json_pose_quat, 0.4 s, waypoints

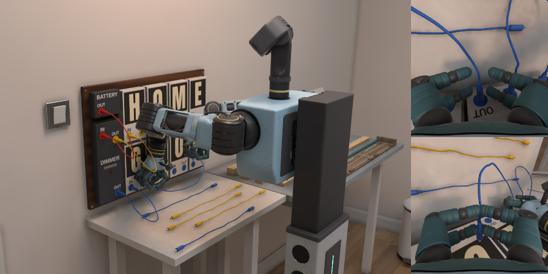R 496 -115 135, 2 51 -86, 0 86 51, 0, tips 19 -4 107, 19 6 107, -19 10 106, -19 -10 106. L 547 76 59, 7 20 -98, 4 98 20, 22, tips 19 20 109, 19 -19 109, -19 -18 109, -19 19 110. Base. Camera -684 1262 741, 61 -75 -27, -77 -63 1
{"right": {"position": [0.496, -0.115, 0.135], "rotation": [0.011, 0.005, 0.965, 0.262], "gripper": 0.000, "thumb": [0.019, -0.004, 0.107], "index": [0.019, 0.006, 0.107], "middle": [-0.019, 0.010, 0.106], "ring": [-0.019, -0.010, 0.106]}, "left": {"position": [0.547, 0.076, 0.059], "rotation": [0.032, 0.026, 0.994, 0.101], "gripper": 0.022, "thumb": [0.019, 0.020, 0.109], "index": [0.019, -0.019, 0.109], "middle": [-0.019, -0.018, 0.109], "ring": [-0.019, 0.019, 0.110]}, "base": [0.000, 0.000, 0.000]}

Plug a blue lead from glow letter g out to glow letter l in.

{"right": {"thumb": [0.019, 0.009, 0.094], "index": [0.019, -0.014, 0.087], "middle": [-0.019, -0.009, 0.088], "ring": [-0.019, 0.009, 0.088]}, "left": {"position": [0.546, 0.074, 0.068], "gripper": 0.032, "thumb": [0.019, 0.025, 0.109], "index": [0.019, -0.024, 0.109], "middle": [-0.019, -0.024, 0.109], "ring": [-0.019, 0.025, 0.110]}}
